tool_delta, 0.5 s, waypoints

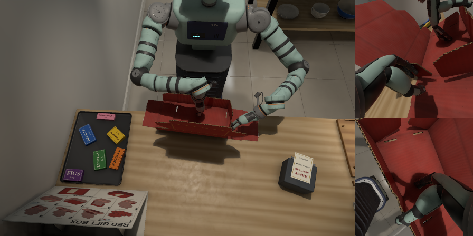R 76 1021 573, -11 80 59, 14 60 -79, 81, tips 13 -7 103, 18 89 104, 3 90 105. L 253 1011 448, -26 96 -2, 85 24 48, 30, tips 13 -18 104, 18 -60 105, 3 -61 105. Base. Camera 1924, -2 90 44, 100 3 0

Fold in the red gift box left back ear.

R499504507504500499500t499503501i500499500m501521494 L523443518495476554501t499500500i500499500 B500500500
